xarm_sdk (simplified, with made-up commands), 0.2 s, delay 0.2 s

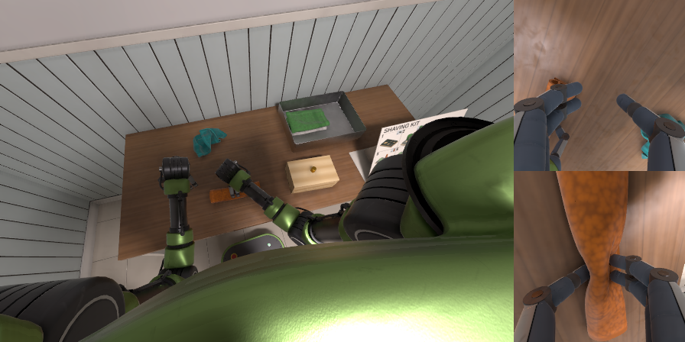R 409 -9 23, -27 3 -96, -96 10 27, 21, tips 0 -17 143, 12 21 145, -12 21 145. L 480 170 127, 0 0 -100, 94 34 0, 44, tips 0 31 146, 12 -30 147, -12 -31 147. Base. Camera 91 -18 875, 41 -13 -90, -31 -95 0
right.set_servo_cartesian([408.8, -8.6, 23.2, 164.4, -0.1, -95.9])
right.set_gripper_position(141)
right.move_thumb(0.0, -17.2, 143.3)
right.move_index(11.5, 20.8, 145.3)
right.move_middle(-11.5, 20.6, 145.4)
left.set_servo_cartesian([480.4, 170.0, 127.0, -179.9, -0.1, 109.9])
left.set_gripper_position(298)
left.move_thumb(0.0, 31.1, 145.9)
left.move_index(11.5, -29.8, 147.1)
left.move_middle(-11.5, -30.7, 147.1)
base.move(0.0, 0.0, 0.0)

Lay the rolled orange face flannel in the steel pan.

right.set_servo_cartesian([408.3, -7.9, 23.1, 167.3, 0.2, -95.9])
right.set_gripper_position(9)
right.move_thumb(0.0, -13.2, 142.3)
right.move_index(11.5, 15.2, 145.0)
right.move_middle(-11.5, 16.5, 144.5)
left.move_thumb(0.0, 31.3, 145.9)
left.move_index(11.5, -29.4, 147.1)
left.move_middle(-11.5, -30.9, 147.1)
base.move(-0.1, 0.1, 0.0)
